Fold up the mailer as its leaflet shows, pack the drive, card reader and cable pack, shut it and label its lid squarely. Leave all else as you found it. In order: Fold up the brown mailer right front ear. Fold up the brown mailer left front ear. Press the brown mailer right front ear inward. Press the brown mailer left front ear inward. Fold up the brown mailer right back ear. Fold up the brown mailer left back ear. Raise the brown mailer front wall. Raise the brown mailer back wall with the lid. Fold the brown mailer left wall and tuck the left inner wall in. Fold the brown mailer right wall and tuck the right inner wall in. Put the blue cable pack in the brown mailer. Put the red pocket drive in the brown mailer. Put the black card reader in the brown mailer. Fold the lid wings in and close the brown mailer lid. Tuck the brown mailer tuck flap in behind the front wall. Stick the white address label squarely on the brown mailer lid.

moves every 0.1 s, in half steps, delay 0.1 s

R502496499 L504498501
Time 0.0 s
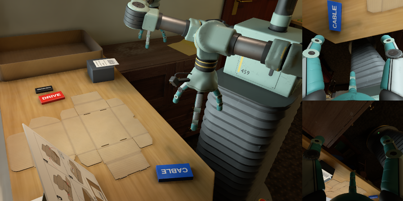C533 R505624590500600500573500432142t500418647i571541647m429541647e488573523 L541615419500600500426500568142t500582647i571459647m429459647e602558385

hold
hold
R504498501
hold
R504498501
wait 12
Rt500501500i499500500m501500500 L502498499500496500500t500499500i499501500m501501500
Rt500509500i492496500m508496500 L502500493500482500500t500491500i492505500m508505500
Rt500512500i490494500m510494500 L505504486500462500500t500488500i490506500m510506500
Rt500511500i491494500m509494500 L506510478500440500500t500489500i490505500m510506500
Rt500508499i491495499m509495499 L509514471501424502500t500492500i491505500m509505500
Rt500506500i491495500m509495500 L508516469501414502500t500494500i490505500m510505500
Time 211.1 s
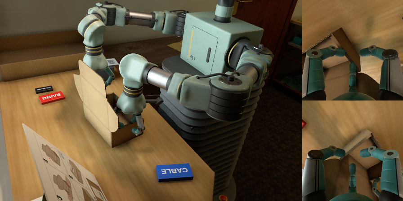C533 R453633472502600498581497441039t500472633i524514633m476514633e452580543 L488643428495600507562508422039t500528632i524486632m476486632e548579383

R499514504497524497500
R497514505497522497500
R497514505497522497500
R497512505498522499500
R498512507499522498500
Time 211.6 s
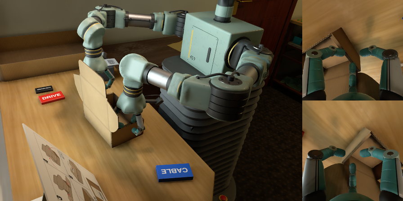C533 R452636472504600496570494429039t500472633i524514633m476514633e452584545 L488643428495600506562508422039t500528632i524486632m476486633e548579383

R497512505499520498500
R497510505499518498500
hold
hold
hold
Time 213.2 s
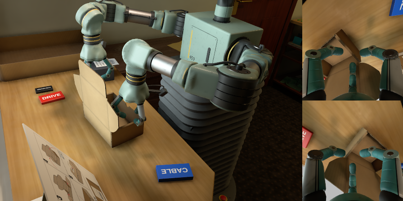C533 R451624476504600494576493436039t500472633i524514633m476514633e452576551 L491631426494600506544508411041t500527632i526484634m476487633e553571382

R492496546493426504500 L539482481498574507500i499501499
R492496546493426504500 L540484481496576507500
R493498545493426506500 L540484481496576507500
R493498543493426506500 L541486483496576507500
R493498543493424506500 L539486483498576507500
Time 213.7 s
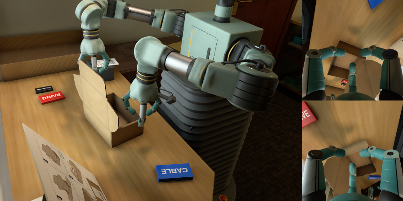C533 R449623485505599491598493481039t500472633i524514633m476514633e452574561 L499628422492599507495506400039t500528632i524486633m476487632e562568378

R491498544493424504500 L539486481498576507500
R492498546495424503500 L539486481496576507500e544488488
R493500545493426506500 L540486481496576507500
R493498543493426506500 L540486481496576507500
R493500543493426506500 L539486481498574507500
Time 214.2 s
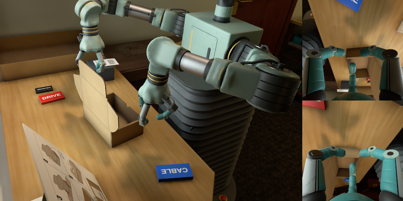C533 R447623493507599490595497532039t500472633i524514633m476514633e453573570 L506625418491599509445503416039t500528632i524486633m476487632e572566376

R492498539495432503500 L535488484498568507500
R494498533495444503500 L529490486498556507500
R495498522497462503500 L521492492499538504500
hold
hold
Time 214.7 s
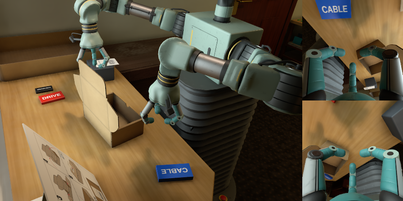C533 R446624500508599489575501566039t500472633i524514633m476514633e454572575 L512623416491599511417499444039t500528632i524486633m476487632e578566374

L502498499
R502498501
hold
hold
hold
R503496503
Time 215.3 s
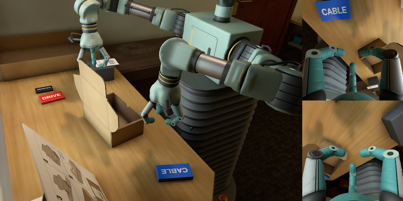C533 R446624500508599489574501568039t500472633i524514633m476514633e454572575 L512623415491599511416499445039t500528632i524486633m476487632e578566374

R505496503
hold
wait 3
Lt500502503i501500502m498499503
Lt500513510i511494510m488493510
Lt500530515i529484515m471483515
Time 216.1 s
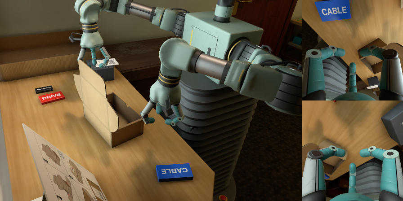C533 R446624500508599489574501568039t500472633i524514633m476514633e454572576 L512623415491599511416499445046t500531636i527485636m473485636e578566374

Lt500542512i539478512m462477512
Lt500540505i535480505m465479505
Lt500526499i522487499m478487499
Lt500513498i510494498
hold
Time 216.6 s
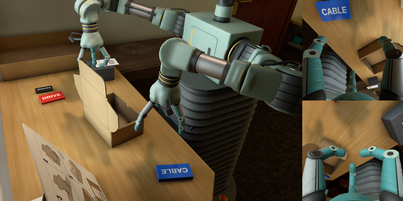C533 R446624500508599489574501568039t500472633i524514633m476514633e454572576 L512623415491599511416499445142t500581647i570460647m430459647e578566374

hold
Rt500498502i502501502m498501502
Rt500487510i512507510m488507510 Lm499500500
Rt500470515i529517516m471516516
Rt500458512i539522512m461522512
Rt500460504i535520504m465520504
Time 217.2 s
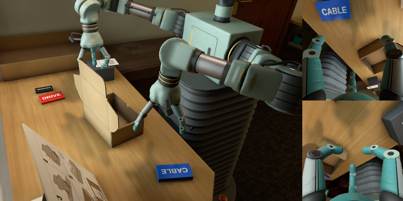C533 R446624500508599489574501568095t500445648i549528648m451528648e454572576 L512623415491599511416499445142t500582646i571459647m429459647e578566374

Rt500474499i522513498m478513498
Rt500487498i511506498
hold
Rt500497500
Rt500499500
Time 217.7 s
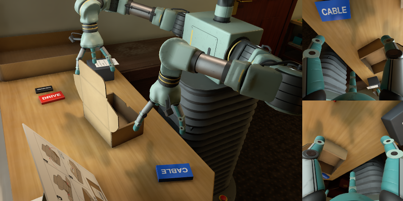C533 R446624500508599489574501568142t500418647i571541646m429541646e454572576 L512623415491599511416499445142t500582646i571459647m429459647e578566374

hold
Rt500501500 B499494508
B497482525
L502496506 B495471541
B495466548
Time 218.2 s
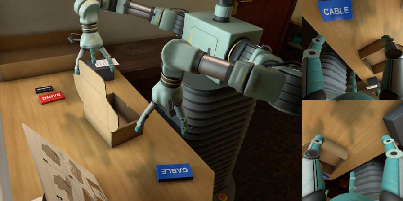C533 R446623497509599490570501571142t500418647i571541646m429541646e448572574 L516624416491599512419499441142t500582646i571459647m429459647e585566381

B495468544
B497477531
L502502493500500500500
hold
hold
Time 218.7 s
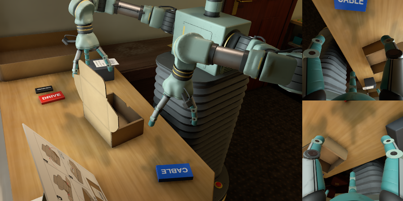C533 R442624496510599490562501578142t500418647i571541646m429541646e440572570 L521623423490599509426499433142t500582647i571459647m429459647e594566391

hold
hold
hold
L499496504
hold
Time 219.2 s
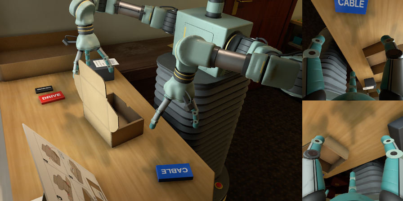C533 R443623495510599490562501578142t500418647i571541646m429541646e440572571 L522623422490599509426499433142t500582647i571459647m429459647e594566391

hold
hold
hold
hold
hold
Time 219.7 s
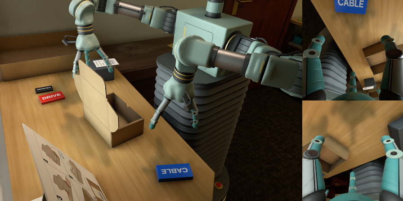C533 R443624495510599491562501579142t500418647i571541646m429541646e440572570 L522623421490599510426499433142t500582647i571459647m429459647e594566391

L503508489499484498500t500494500i495503500m505503500
L507518471499466496500t500487500i490506500m511506500
L510530454498446492500
L514538443497432490500t500490499i491505499m509505499
L514542436497424488500t500494500i491505500m509505500
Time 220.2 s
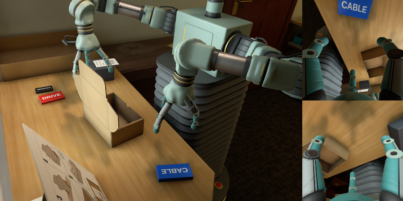C533 R443624495510599491562501579142t500418647i571541646m429541646e440572570 L523628415491599507444500417122t500569647i560466647m440465647e595569390

L513544432497420488500t500495500i492504500m504502500
L512544430497418488500t500495500i496502500m504502500
L513544432495418489500t500499501i497502500m504502500
L513542439495426489500t500490501i481511499m521513499
L511534447495438491500t500498500i499500500m502501500
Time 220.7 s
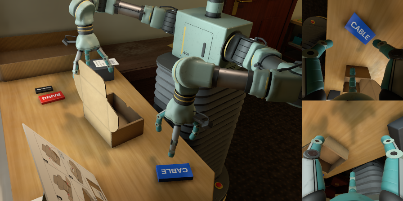C533 R443624495510599491562501578142t500418647i571541646m429541646e440572570 L525636403497600502490501400107t500563647i552470647m447469647e597574389

L508522467498460494500t500496500i495503500m505503500
L506510482499478496500t500503499i509495500m491495500
hold
hold
hold
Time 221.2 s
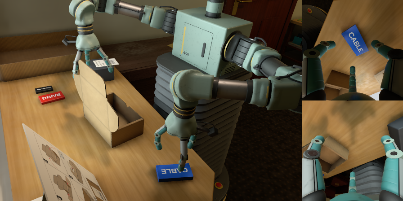C533 R443624495510599491562501579142t500418647i571541646m429541646e440572570 L526640397500600500514500401102t500560647i551471647m449471647e596575389

hold
L499534502
L497568505e484532496
L497584505e486536495
L499576504
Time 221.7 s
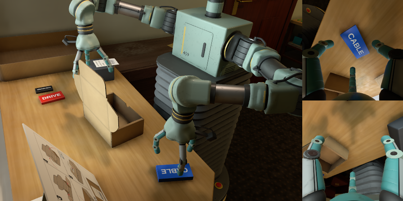C533 R443624495510599491562501578142t500418647i571541646m429541646e440572570 L526648397501600500514500401104t500561646i552470647m448470647e595579389

L501560502
L502546501
L502528501
hold
hold
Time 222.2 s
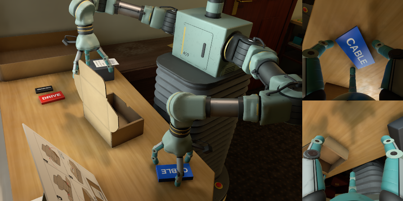C533 R443623495510599491562501579142t500418647i571541646m429541646e440572570 L526657397500600500514500401104t500561646i552470647m448470647e594583388

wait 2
L501498502500498500500t500492500i497502500m503502500
Lt500484500i490506500m510506500
L502498499t500486500
Lt500493500i490506500m510506500
Lt500498500i491505500m510505500
